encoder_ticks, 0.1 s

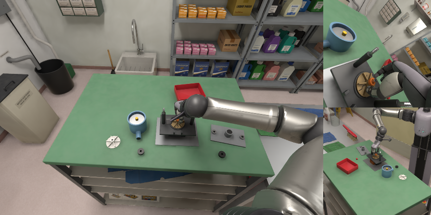R joints 103 78 67 123 -128 -60 66, 477 -251 99, 1 0 -100, 99 -16 1, 17, tips 13 19 105, 13 60 106, 5 37 62, -8 34 55. Torso joints 828. Base. Head -22 48. Camera 123 -32 619, 62 -25 -74, -38 -93 0
3215,2939,2812,3448,593,1360,2800,17,13,19,105,13,60,106,5,37,62,-8,34,55,828,0,0,2048,1797,2594

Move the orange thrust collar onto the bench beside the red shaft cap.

3215,2939,2812,3449,593,1360,2800,9,13,23,105,13,53,106,5,37,63,-8,34,55,828,0,0,2048,1797,2594
